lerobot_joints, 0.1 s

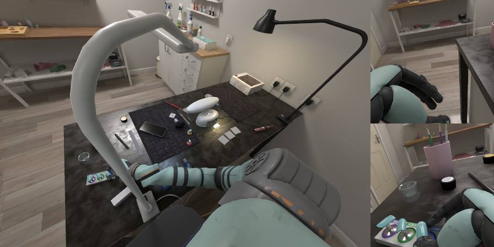R joints 18 21 -44 108 1 -44 115, 456 21 19, 25 82 -51, 96 -29 0, 12, tips 13 22 105, 13 57 105, 5 37 62. L joints 5 23 26 127 86 -103 57, 418 312 117, 10 -56 -82, -99 -17 0, 17, tips 13 -24 104, 20 -54 105, 6 -54 106. Torso joints 208. Base. Head -40 41. Camera 143 -54 578, 46 -49 -74, -64 -76 11
{"right_j1.pos": 17.8, "right_j2.pos": 20.6, "right_j3.pos": -43.5, "right_j4.pos": 107.7, "right_j5.pos": 0.9, "right_j6.pos": -44.1, "right_j7.pos": 115.3, "right_grip.pos": 15, "right_thumb_x.pos": 13.0, "right_thumb_y.pos": 22.2, "right_thumb_z.pos": 104.7, "right_index_x.pos": 12.7, "right_index_y.pos": 56.9, "right_index_z.pos": 104.9, "right_middle_x.pos": 5.4, "right_middle_y.pos": 36.8, "right_middle_z.pos": 61.5, "left_j1.pos": 4.6, "left_j2.pos": 23.2, "left_j3.pos": 26.0, "left_j4.pos": 127.3, "left_j5.pos": 85.8, "left_j6.pos": -102.6, "left_j7.pos": 56.6, "left_grip.pos": 21, "left_thumb_x.pos": 12.6, "left_thumb_y.pos": -24.4, "left_thumb_z.pos": 104.1, "left_index_x.pos": 19.6, "left_index_y.pos": -54.0, "left_index_z.pos": 105.0, "left_middle_x.pos": 5.9, "left_middle_y.pos": -54.3, "left_middle_z.pos": 105.7, "t1.pos": 208.3, "forward.pos": 0.0, "left.pos": 0.0, "turn_left.pos": 0.0, "pan.pos": -40.5, "tilt.pos": 40.7}

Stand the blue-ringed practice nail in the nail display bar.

{"right_j1.pos": 17.8, "right_j2.pos": 20.7, "right_j3.pos": -43.4, "right_j4.pos": 108.0, "right_j5.pos": 1.2, "right_j6.pos": -44.4, "right_j7.pos": 115.3, "right_grip.pos": 12, "right_thumb_x.pos": 12.2, "right_thumb_y.pos": 24.0, "right_thumb_z.pos": 104.7, "right_index_x.pos": 12.7, "right_index_y.pos": 55.9, "right_index_z.pos": 104.9, "right_middle_x.pos": 5.4, "right_middle_y.pos": 36.8, "right_middle_z.pos": 61.5, "left_j1.pos": 4.6, "left_j2.pos": 23.2, "left_j3.pos": 26.0, "left_j4.pos": 127.3, "left_j5.pos": 85.8, "left_j6.pos": -102.6, "left_j7.pos": 56.6, "left_grip.pos": 22, "left_thumb_x.pos": 12.6, "left_thumb_y.pos": -24.2, "left_thumb_z.pos": 104.1, "left_index_x.pos": 19.6, "left_index_y.pos": -54.0, "left_index_z.pos": 105.0, "left_middle_x.pos": 5.9, "left_middle_y.pos": -55.0, "left_middle_z.pos": 105.1, "t1.pos": 208.3, "forward.pos": 0.0, "left.pos": 0.0, "turn_left.pos": 0.0, "pan.pos": -40.3, "tilt.pos": 40.7}
